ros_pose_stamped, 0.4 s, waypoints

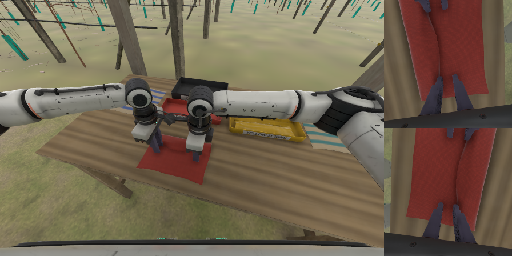R 401 -20 22, 1 0 -100, 97 -24 1, 23. L 439 139 21, 1 0 -100, -97 24 -1, 23. Base. Head 0 49. Camera 148 0 472, 66 0 -75, 0 -100 0
right_pose: {position: {x: 0.4010, y: -0.0198, z: 0.0217}, orientation: {x: 0.788, y: 0.616, z: 0.004, w: 0.001}}
right_gripper: {position: 0.0229}
left_pose: {position: {x: 0.4391, y: 0.1393, z: 0.0214}, orientation: {x: -0.618, y: 0.786, z: -0.003, w: 0.002}}
left_gripper: {position: 0.0228}
base: {forward: 0.0000, left: 0.0000, turn_left: 0.000}
head: {pan: 0.000, tilt: 0.851}

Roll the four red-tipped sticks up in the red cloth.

right_pose: {position: {x: 0.3702, y: -0.0122, z: 0.0262}, orientation: {x: 0.788, y: 0.615, z: 0.001, w: -0.001}}
left_pose: {position: {x: 0.4098, y: 0.1469, z: 0.0259}, orientation: {x: -0.618, y: 0.786, z: -0.002, w: 0.002}}
head: {pan: 0.002, tilt: 0.851}
